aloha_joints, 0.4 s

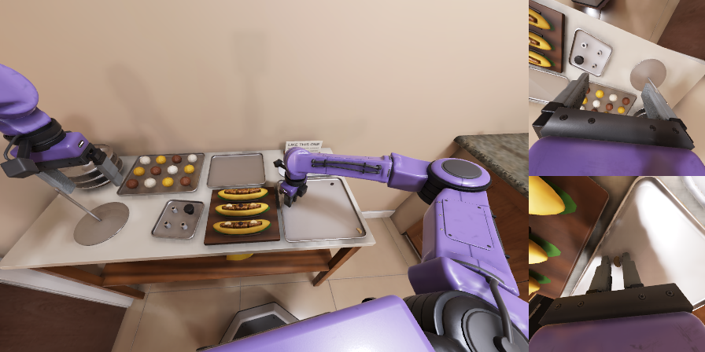R joints 93 51 75 107 -64 -93 -131, 482 -200 18, 0 0 -100, 57 -82 0, 23. L joints 168 16 0 98 7 -84 27, 480 320 265, 0 0 -100, 0 100 0, 94. Torso joints 677. Base. Camera 127 -17 591, 65 -15 -74, -22 -98 0
[2.939, 0.287, 0.008, 1.717, 0.120, -1.460, 0.473, 1.00, 1.632, 0.894, 1.315, 1.871, -1.109, -1.628, -2.287, 0.24, 0.677, 0.000, 0.000, 0.000]

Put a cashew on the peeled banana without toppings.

[2.939, 0.287, 0.008, 1.717, 0.120, -1.460, 0.473, 1.00, 1.632, 0.894, 1.315, 1.871, -1.109, -1.627, -2.288, 0.10, 0.677, 0.000, 0.000, 0.000]
